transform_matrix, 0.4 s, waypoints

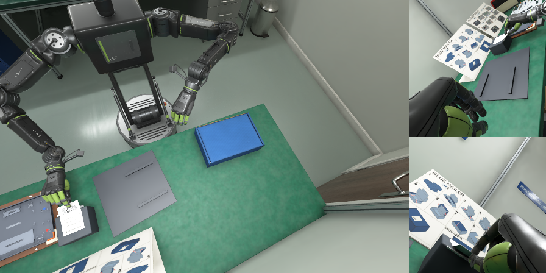R 633 -409 891, 84 -2 -54, 54 -1 84, 0, tips 15 42 124, 16 54 125, 6 44 68, -10 40 61, -21 40 55. L 487 118 1000, 17 -20 -97, -62 74 -26, 4, tips 15 -37 125, 21 -56 126, 4 -57 126, -13 -57 122, -28 -59 109. Base. Camera 860 -6 1740, -31 25 -92, 42 90 10
right matrix: 0.023 0.544 0.839 0.633 1.000 -0.008 -0.022 -0.409 -0.005 0.839 -0.544 0.891; gripper: 0.000; thumb: 0.015 0.042 0.124; index: 0.016 0.054 0.125; middle: 0.006 0.044 0.068; ring: -0.010 0.040 0.061; little: -0.021 0.040 0.055
left matrix: -0.767 -0.619 0.169 0.487 -0.641 0.742 -0.196 0.118 -0.005 -0.259 -0.966 1.000; gripper: 0.004; thumb: 0.015 -0.037 0.125; index: 0.021 -0.056 0.126; middle: 0.004 -0.057 0.126; ring: -0.013 -0.057 0.122; little: -0.028 -0.059 0.109
base: 0.000 0.000 0.000

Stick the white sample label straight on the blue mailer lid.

right matrix: 0.015 0.544 0.839 0.624 1.000 -0.003 -0.016 -0.405 -0.006 0.839 -0.543 0.951; thumb: 0.016 0.045 0.123; index: 0.017 0.051 0.124; middle: 0.006 0.044 0.066; ring: -0.010 0.041 0.059; little: -0.021 0.041 0.054
left matrix: -0.765 -0.623 0.163 0.487 -0.644 0.739 -0.200 0.118 0.004 -0.258 -0.966 1.000; ring: -0.013 -0.058 0.122
